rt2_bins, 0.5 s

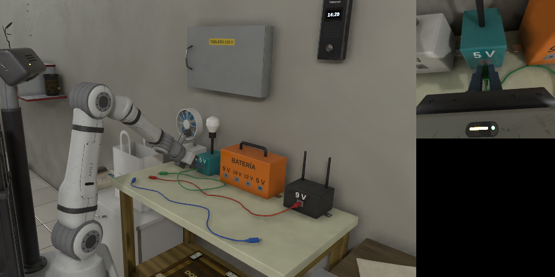R 570 263 47, 76 25 -60, 31 -95 1, 12. Camera -4 -980 551, 43 86 -27, 90 -44 2

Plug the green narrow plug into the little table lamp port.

0 137 131 128 128 128 128 255
